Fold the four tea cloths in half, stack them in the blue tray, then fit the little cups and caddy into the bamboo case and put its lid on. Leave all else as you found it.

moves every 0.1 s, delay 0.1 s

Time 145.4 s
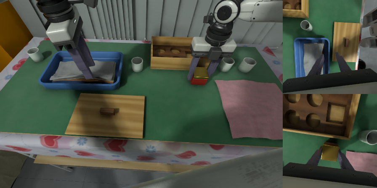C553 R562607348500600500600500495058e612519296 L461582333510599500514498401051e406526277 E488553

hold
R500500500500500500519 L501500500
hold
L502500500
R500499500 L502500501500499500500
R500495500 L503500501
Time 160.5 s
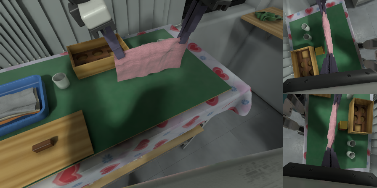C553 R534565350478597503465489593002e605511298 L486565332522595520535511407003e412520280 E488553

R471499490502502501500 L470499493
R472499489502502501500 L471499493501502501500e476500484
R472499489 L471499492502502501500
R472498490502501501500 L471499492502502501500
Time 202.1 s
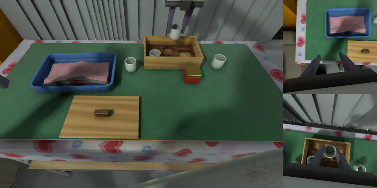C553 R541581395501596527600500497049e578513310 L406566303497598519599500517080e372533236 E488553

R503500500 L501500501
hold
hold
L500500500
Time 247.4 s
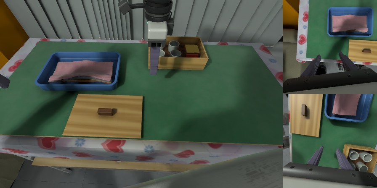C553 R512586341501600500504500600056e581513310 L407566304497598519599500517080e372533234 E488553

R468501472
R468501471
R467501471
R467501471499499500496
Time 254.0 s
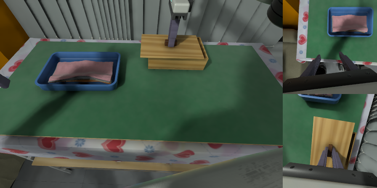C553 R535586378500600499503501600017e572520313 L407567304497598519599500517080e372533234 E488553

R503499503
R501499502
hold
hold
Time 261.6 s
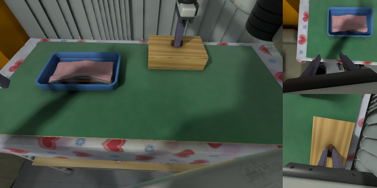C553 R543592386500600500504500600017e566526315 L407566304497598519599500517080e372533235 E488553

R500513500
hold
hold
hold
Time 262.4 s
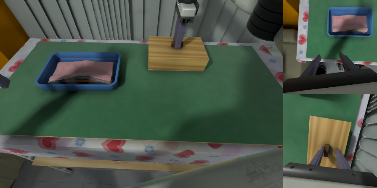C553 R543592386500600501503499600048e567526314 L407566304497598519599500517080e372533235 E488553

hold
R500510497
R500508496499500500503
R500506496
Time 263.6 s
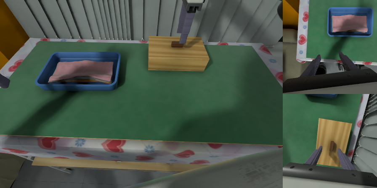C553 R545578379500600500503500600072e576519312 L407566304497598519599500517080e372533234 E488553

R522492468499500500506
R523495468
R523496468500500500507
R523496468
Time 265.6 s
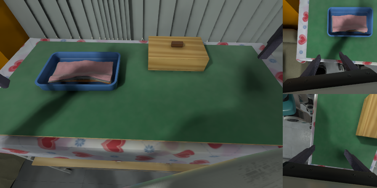C553 R593565312499600501503499600126e637529261 L407566304497598519599500517080e372533234 E488553

R504499494
R502499497
R501500499
hold
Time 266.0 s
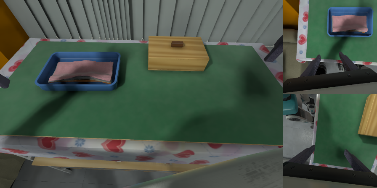C553 R595565309500600500503500600126e638531257 L407566304497598519599500517080e372533234 E488553

hold
hold
hold
hold
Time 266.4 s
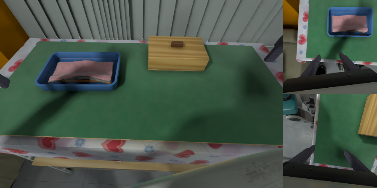C553 R595565310500600500503500600126e638531258 L407566304497598519599500517080e372533234 E488553

hold
hold
hold
hold
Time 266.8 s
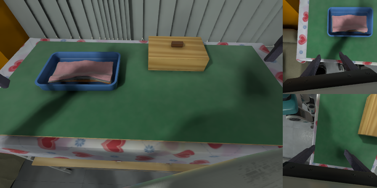C553 R595565310500600500503500600126e638531258 L407566304497598519599500517080e372533234 E488553

done
